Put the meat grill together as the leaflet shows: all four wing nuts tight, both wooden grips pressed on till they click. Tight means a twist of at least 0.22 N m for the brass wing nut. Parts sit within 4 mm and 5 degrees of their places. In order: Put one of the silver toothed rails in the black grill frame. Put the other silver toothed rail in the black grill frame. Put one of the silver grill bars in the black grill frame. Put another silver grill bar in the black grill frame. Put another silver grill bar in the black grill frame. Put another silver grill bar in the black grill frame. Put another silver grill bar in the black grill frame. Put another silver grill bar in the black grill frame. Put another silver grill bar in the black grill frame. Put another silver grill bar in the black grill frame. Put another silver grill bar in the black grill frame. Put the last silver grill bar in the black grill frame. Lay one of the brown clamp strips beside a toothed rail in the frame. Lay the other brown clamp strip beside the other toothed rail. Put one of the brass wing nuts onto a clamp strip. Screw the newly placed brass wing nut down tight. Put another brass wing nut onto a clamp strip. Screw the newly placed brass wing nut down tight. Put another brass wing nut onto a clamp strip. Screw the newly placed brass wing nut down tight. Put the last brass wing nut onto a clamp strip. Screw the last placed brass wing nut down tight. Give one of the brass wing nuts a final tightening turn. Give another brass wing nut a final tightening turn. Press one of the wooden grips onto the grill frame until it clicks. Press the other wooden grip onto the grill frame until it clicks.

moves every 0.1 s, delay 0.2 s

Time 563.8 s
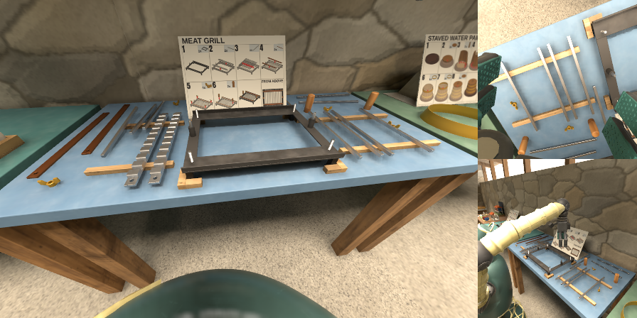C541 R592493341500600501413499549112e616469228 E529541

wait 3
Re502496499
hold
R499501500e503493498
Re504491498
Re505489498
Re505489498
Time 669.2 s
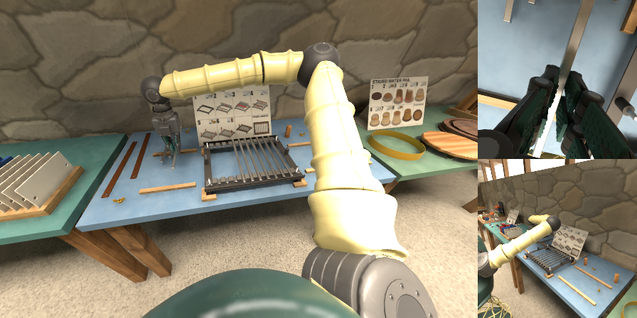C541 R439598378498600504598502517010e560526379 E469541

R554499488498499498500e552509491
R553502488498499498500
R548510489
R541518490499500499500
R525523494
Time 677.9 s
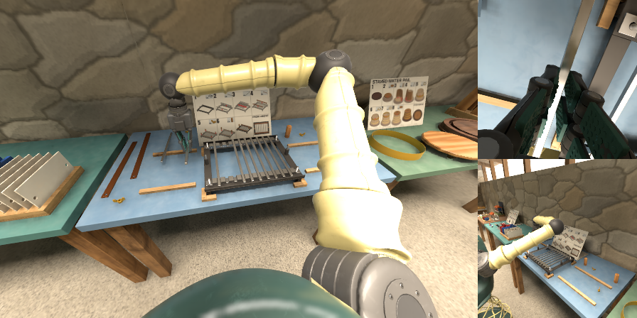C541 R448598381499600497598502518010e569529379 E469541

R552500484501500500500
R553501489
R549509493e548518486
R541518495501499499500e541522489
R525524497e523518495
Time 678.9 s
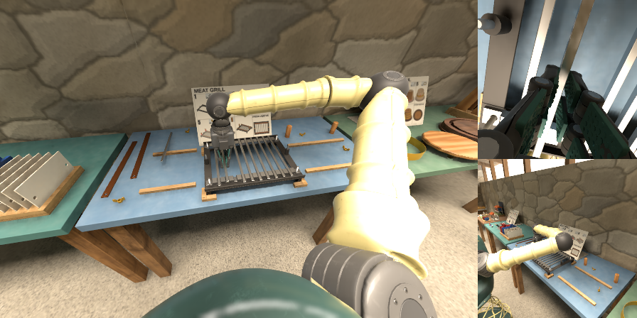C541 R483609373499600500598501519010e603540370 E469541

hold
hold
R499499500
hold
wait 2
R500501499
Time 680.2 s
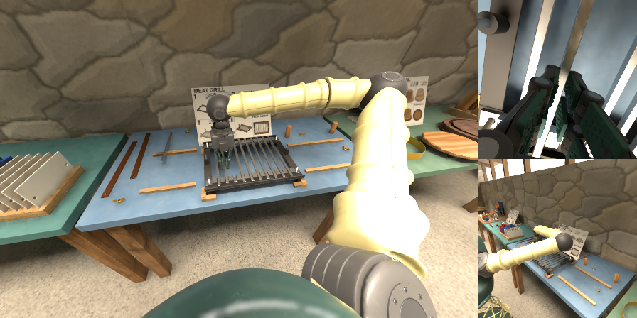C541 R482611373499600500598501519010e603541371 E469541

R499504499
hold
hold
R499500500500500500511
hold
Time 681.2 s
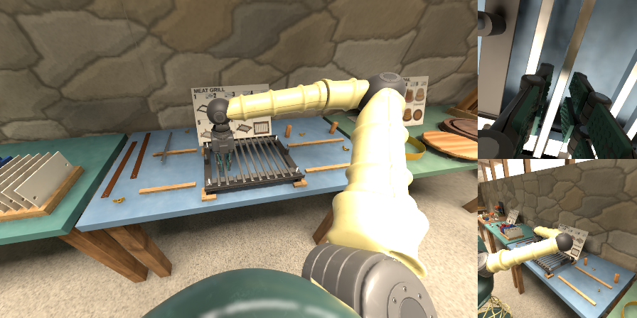C541 R483612372499600500598501518021e603541371 E469541

R484465511500516500500e486483501
R476472517500524500500e477483505
R472486521499529500500e470485508
R470496523499532500500e467487509
R469500524500532499500
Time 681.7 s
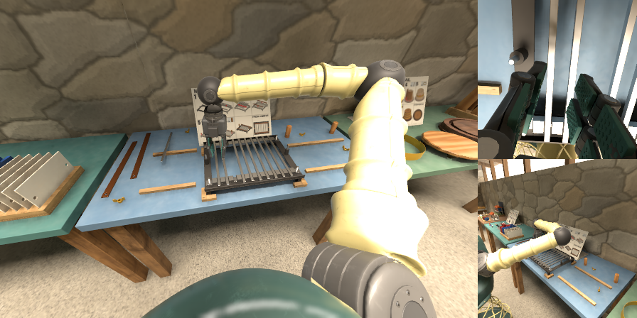C541 R473598380499600499599501484034e594533372 E469541

R470500523500532499500
R469499522500532500500
R469500523500532500500e467491506
R470500523500532500500e467493506
R470500523500532500500e466492504
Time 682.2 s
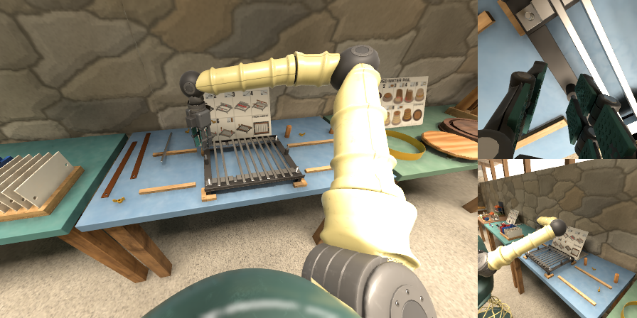C541 R456598393500600497571498430034e574526376 E469541

R470499522501532499500e465492503
R469500523501532499500
R469500523500532499500
R470500523500532499500e464495501
R470499523501531499500e463498501
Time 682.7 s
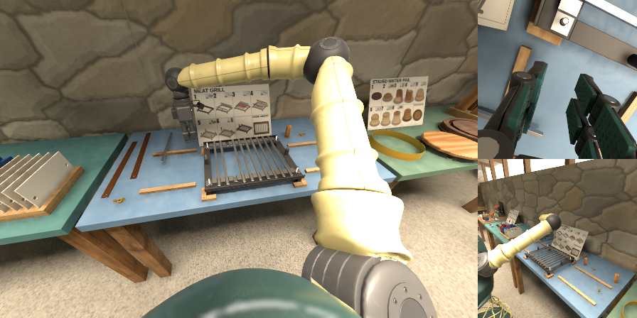C541 R441598404500600496523496403034e559522378 E469541

R470500523501531499500
R470500523500532499500
R469500523500532499500
R469500523501532499500e461503498
R469500523501532499500e461506498
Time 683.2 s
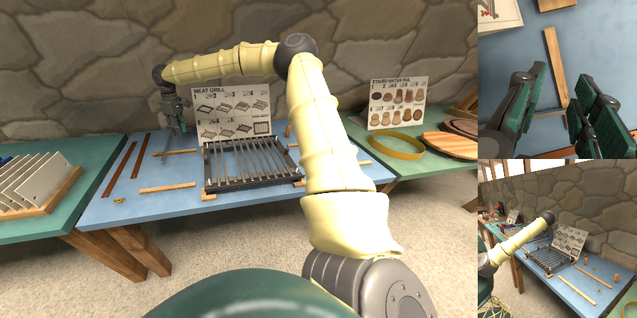C541 R422598419501600494456495410034e532520377 E469541

R470500523500532499500e459507496
R470500523501532498500e457508494
R470500523501532498500e456512494
R471506522501530499500
R474516520501528499500
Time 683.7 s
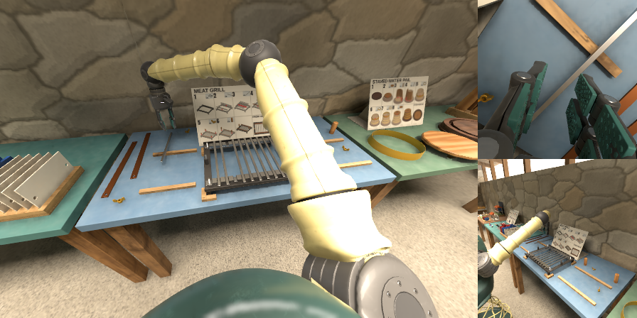C541 R405597431500600494412497452034e508525375 E469541

R481523515500520499500
R490526508500510499500
R497520503501503500500
R500509500
hold
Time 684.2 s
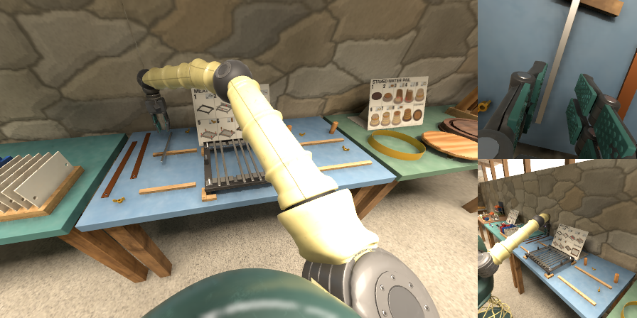C541 R396608438500600493402499482034e494535373 E469541

hold
hold
R502508499
R504517497e506505505
R504524497e506510507
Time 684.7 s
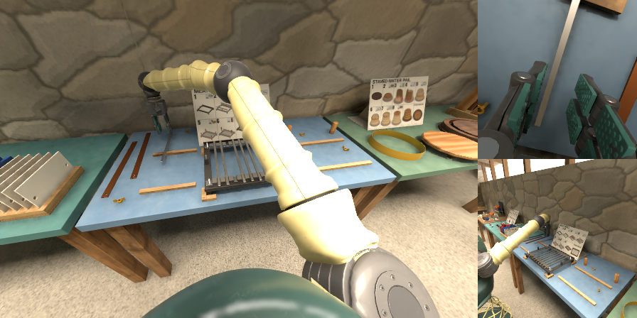C541 R397610438500600494402499482034e495535374 E469541

R502526498
R501522497
R500516498
R500509499
R500506499
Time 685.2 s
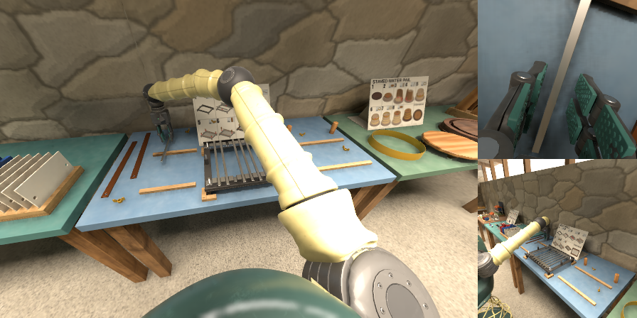C541 R398622437500600494402499482034e497539376 E469541

hold
hold
R500500500500500500466
R500500500
hold
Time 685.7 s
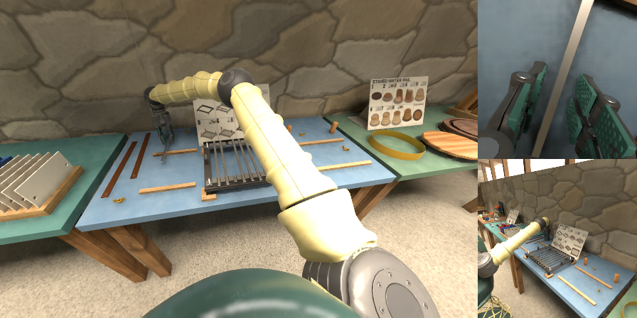C541 R398624437500600494402499482034e497540376 E469541

hold
hold
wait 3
R500487500
R500472500
R502457499e503483496
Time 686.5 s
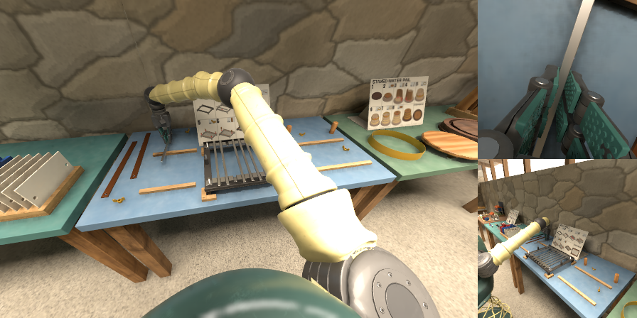C541 R398623437500600494402499482010e497539376 E469541

R506451496e510479496
R517455488
R527465477
R534478470500500500500
R537490466e549471498
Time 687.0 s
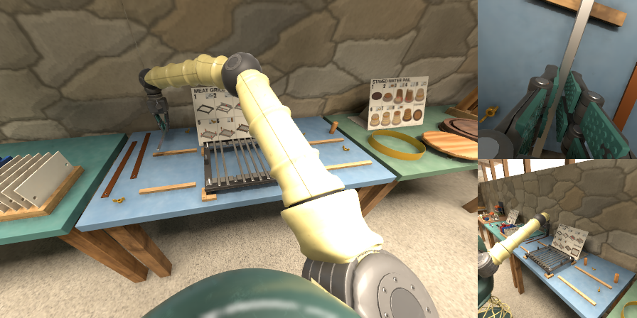C541 R403602433500600495402499482010e508523373 E469541

R539497465499500499500e549476497
R540499465499500499500e548478495
R540499464500500500500e546481494
R540499464e546482492
R541499466e544485492
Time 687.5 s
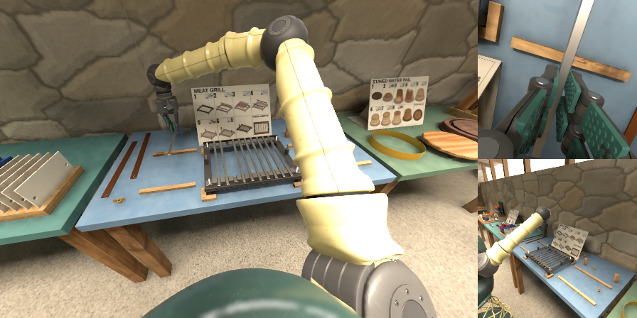C541 R422598416500600496402499482010e529511371 E469541

R542500468499500499500e544488491
R545500474500500499500e546491490
R548499480500500500500e549495490
R551499489500500500500e551499490
R553500495e551503490
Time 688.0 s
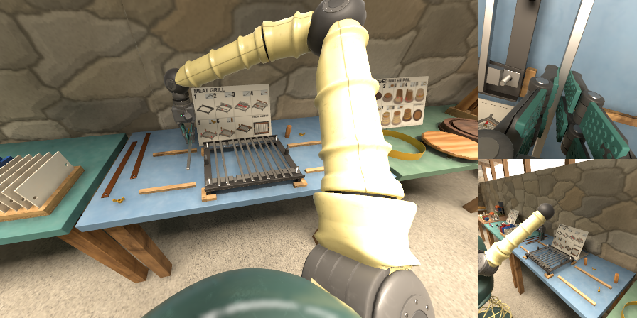C541 R448598398499600498402499482010e561502365 E469541

R553500500501500499500e551506490
R552501501e550509489
R547509501e544512491
R540519502500500500500e535515495
R524524502e520513500
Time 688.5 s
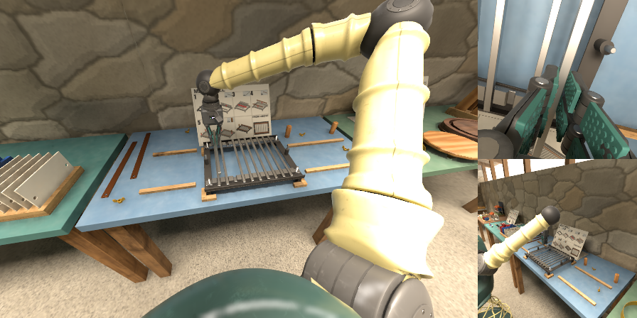C541 R474598396499600500402499481010e584505360 E469541

R510523500500501499500e505509504
R502513499
R499503499
hold
R500499500
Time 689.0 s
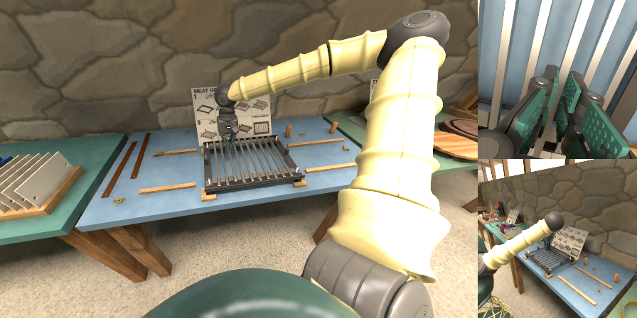C541 R486609397499600501402499482010e594510360 E469541

hold
R500501500
R500503501500499500500
R500504501
R500504500
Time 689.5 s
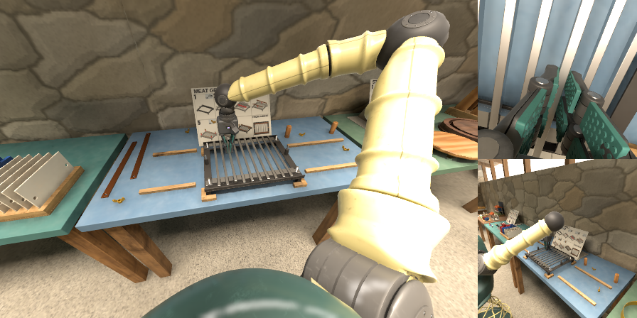C541 R486609397499600501402499482010e594511360 E469541

R500505499
R500506499
R500505499
R500504499
R500505500
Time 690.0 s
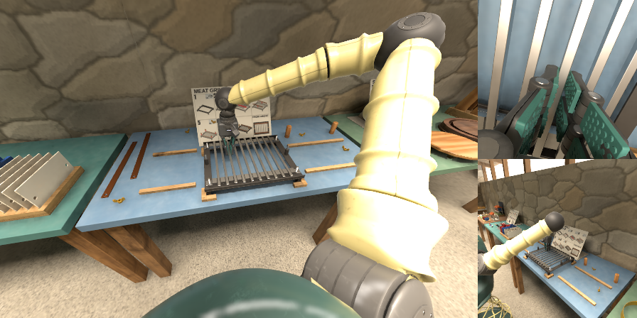C541 R486612397499600502402499482010e593511361 E469541

hold
hold
R500505499
R500505498
hold
R500505497
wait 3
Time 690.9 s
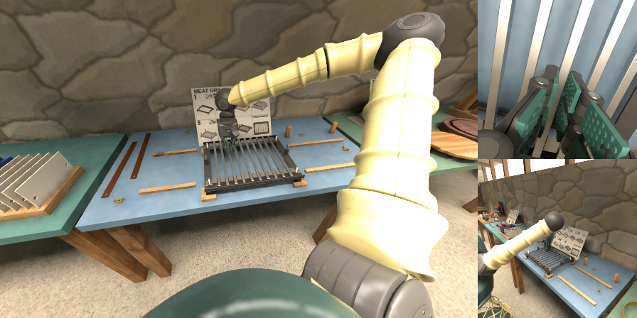C541 R486613397499600500402499482010e593511361 E469541

R500501499501500500511
hold
hold
hold
hold
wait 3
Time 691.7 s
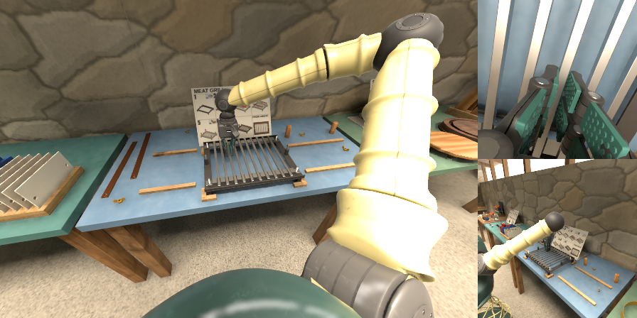C541 R486613396499600500402499482020e593511361 E469541

R500497500
R499487500
R496478500500500500528e504495495
R481479502e487493501
R464486505500499500500e467489508
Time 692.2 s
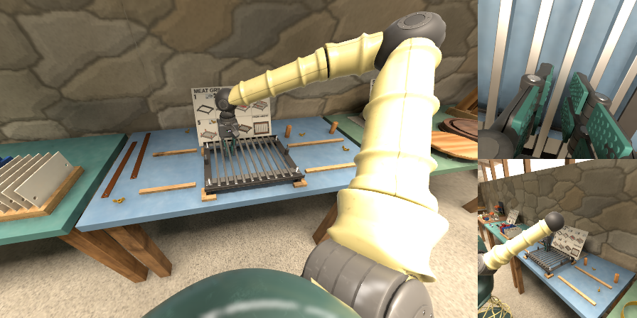C541 R486610396499600501402499482021e594510360 E469541

R453493508e455489512
R451497508500499500500e451492512
R451500507e451496512
R449501508e451499511
R449500508e452501510
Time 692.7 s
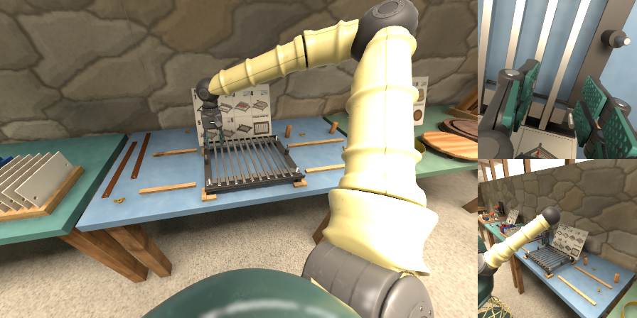C541 R465604400500600501402500480049e570505366 E469541

R450500507500499501500e453502508
R450500508e453504507
R450500508501499501500e453506506
R450500508e454508504
R450500508500499500500e453510503
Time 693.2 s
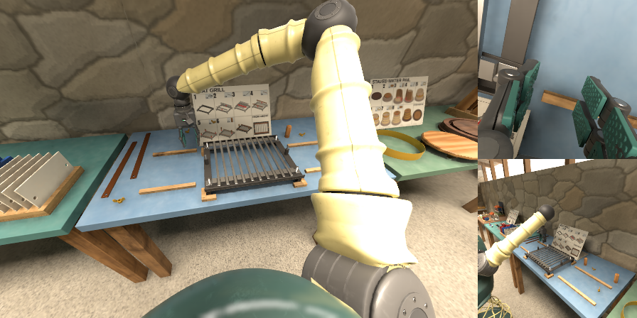C541 R436604404499600500402499479049e542507370 E469541

R450500508e452511502
R450500508501499501500e454512500
R450500508e454514499
R450500508e453516497
R450500509e452518496
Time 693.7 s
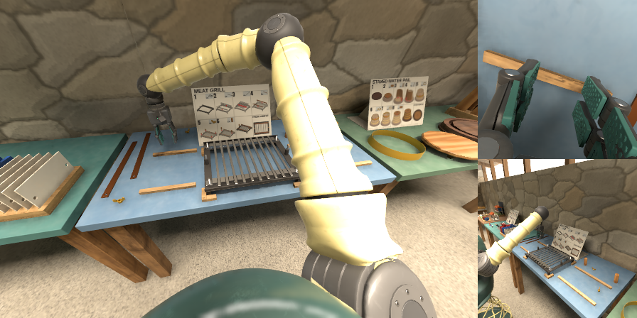C541 R409604408500600500403500477049e515513371 E469541

R450500508500499501500
R450500508
R451501508501499500500
R457505508
R467510506e466526492
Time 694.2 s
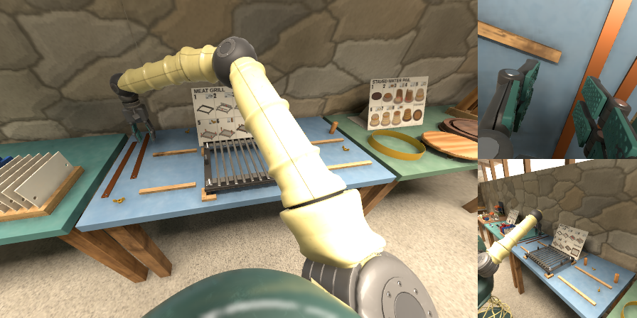C541 R381604413499600499403499476049e487526366 E469541

R482515504
R494518502501500501500
R500511501
hold
R500500500
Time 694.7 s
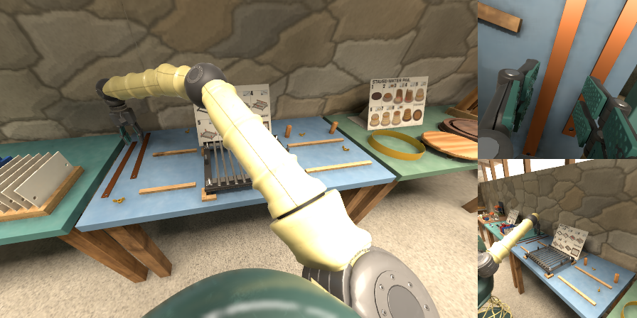C541 R369611415499600500403499475049e477535364 E469541

hold
R500501500
R502508500
R503517499
R503523499
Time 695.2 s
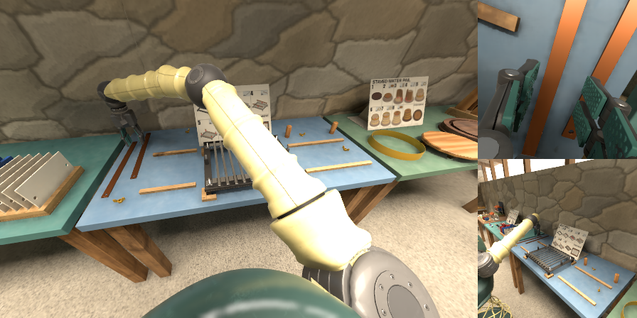C541 R369612415499600500403499475049e477535365 E469541

R502525500
R501521500e501511504
R500515499e501509504
R500510500
R500506500
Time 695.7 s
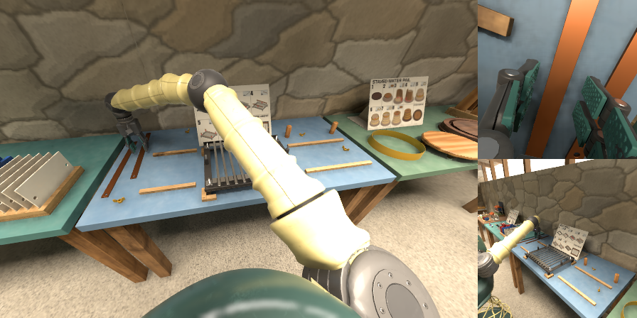C541 R370623414499600500403499475049e478540367 E469541

hold
hold
R500499500500501500460
R500500500500501500460
R500500500500500500460
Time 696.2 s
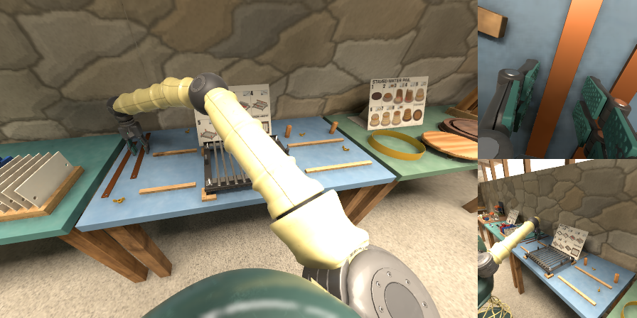C541 R370626414499600500403499475049e477541367 E469541

R500500500500500500467
hold
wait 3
R500487499
R500473499
R502457500500499500500
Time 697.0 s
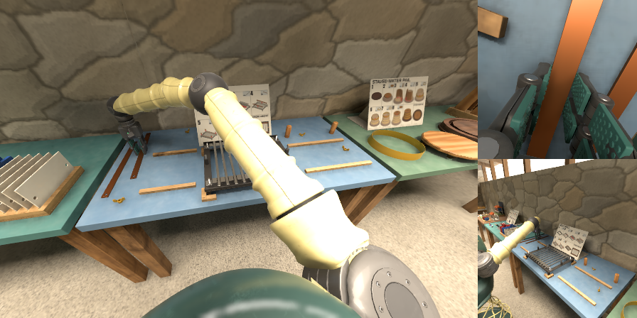C541 R370626414499600500403499476025e478539367 E469541

R506449500500498500500e509478496
R517451501500494500500e522474501
R530459501500490500500e534471506
R541473500500487500500e544474510
R550486501500485500500e552479514
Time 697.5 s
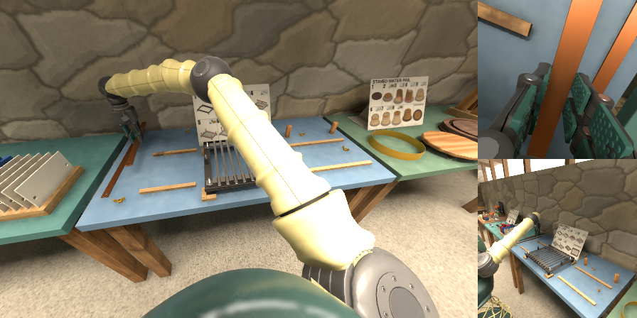C541 R375603415499600500405499469025e487526366 E469541

R553495502499484500500
R553497501499483499500
R552499500499483499500e552492510
R553499501499483499500e553496510
R554499502499483499500e553497508
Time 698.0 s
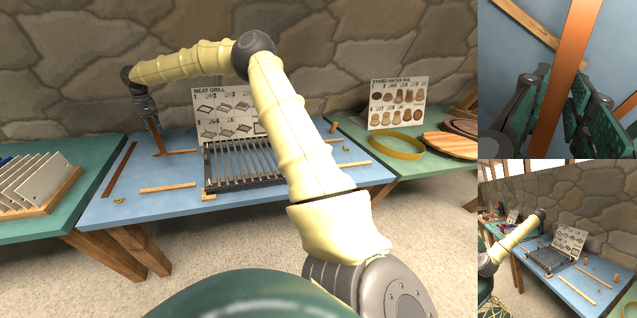C541 R400598415499600501417499444025e511518371 E469541

R553499501500483500500e553498506
R552499501500483500500e553500504
R553498501499483499500e552503502
R554499501499483499500e552504500
R554499501500483500500e552505498
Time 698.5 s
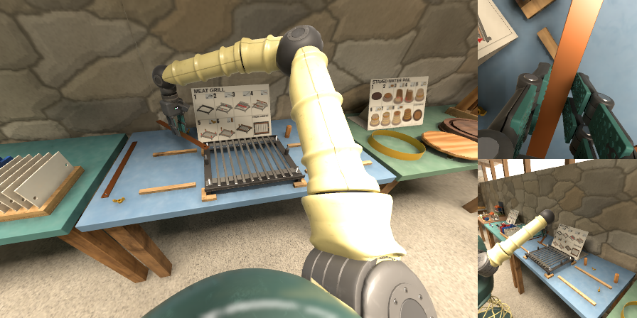C541 R432598417498600501442500418025e547517376 E469541

R553499501500483499500e551507497
R553499501500483499500e550509495
R553499501499483499500e550511493
R553500501499484499500e549513492
R553499501500483500500e550514490
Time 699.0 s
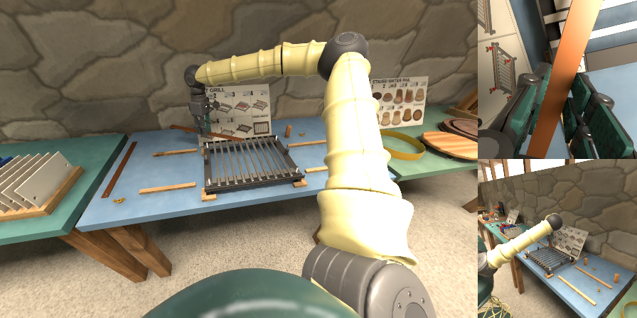C541 R462598417499600501473500404025e576521373 E469541

R553499501500483500500e549516488
R553499501500483499500e547518487
R551500501500484499500e544519486
R541504500500487499500
R530509500500491500500
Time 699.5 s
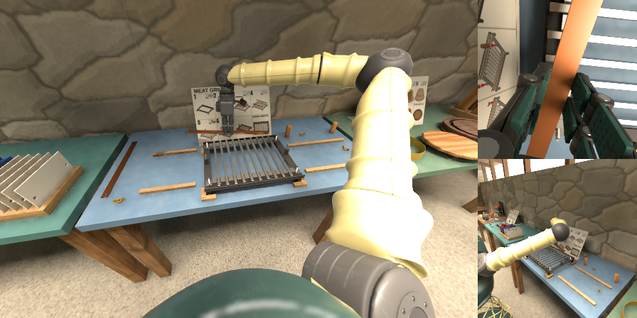C541 R491598418499600501506501400025e603531367 E469541

R516514500499495499500
R507514500499497499500
R501508500
R500502499501500500500
hold
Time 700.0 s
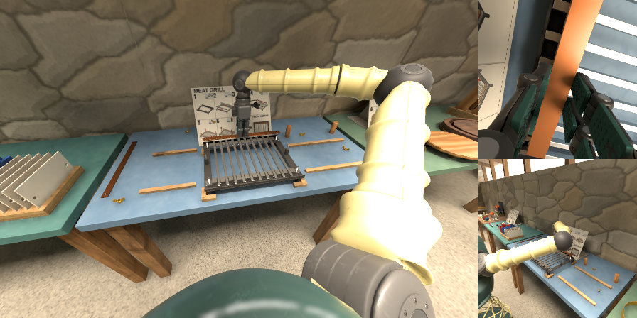C541 R502604419499600499519500402025e610535364 E469541

hold
R500500499
R501502499
R501503499
R500503499
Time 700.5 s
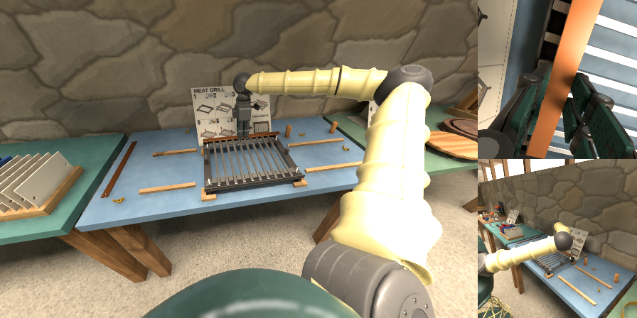C541 R503605419499600500518501402025e610536364 E469541

R499504499
R500504499
R500503499
hold
R499499500
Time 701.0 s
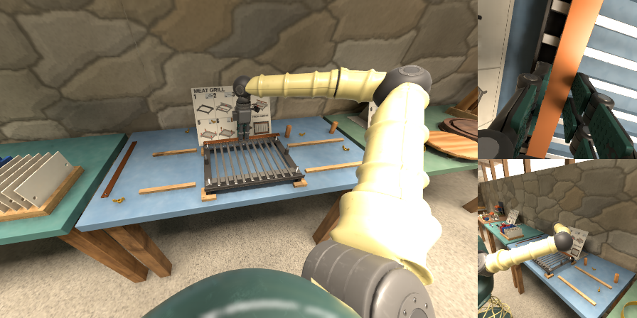C541 R503608419500600501518500402025e610536365 E469541

hold
R499498499500500502500
R500493499499500503500
R500489499499501504500e508505497
R500492500500501503500e506504498
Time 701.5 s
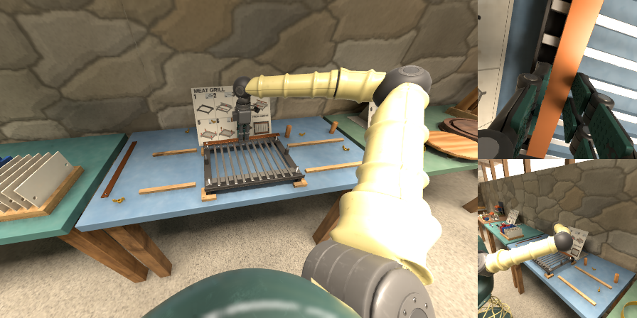C541 R503607419498600500518500402025e611536364 E469541

Re502503500
R499500499
R499502499
R500504499
R500504499
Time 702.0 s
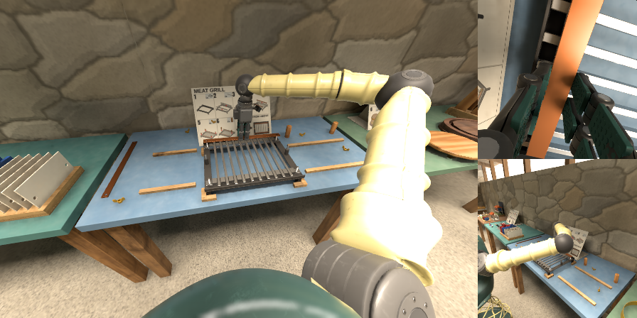C541 R503607419496600500518501402025e612539364 E469541

R499502499
hold
hold
hold
R500501500500500499500
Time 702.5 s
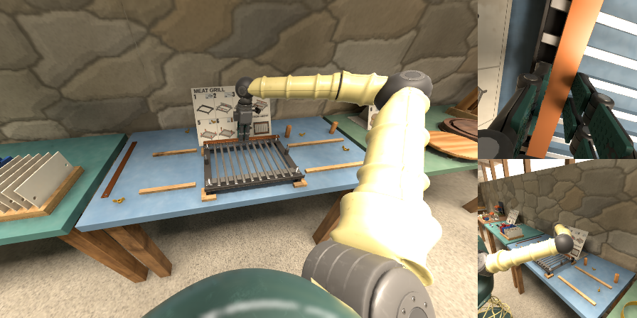C541 R503608419496600500518501402025e612539364 E469541

R500504500
R499505500500500499500
R500503499
hold
hold
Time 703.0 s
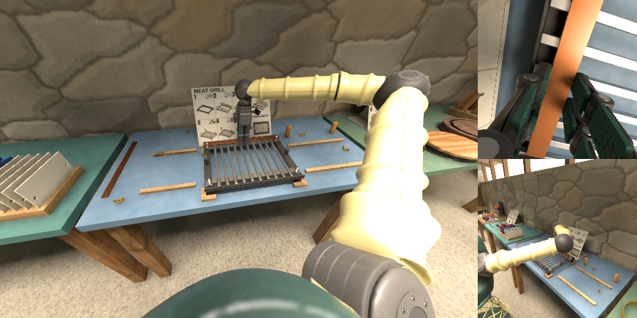C541 R503611419497600500518500402025e611539365 E469541

hold
R499499500500500500510
R499499500500500500509
hold
R500500499
R499494499500500500515
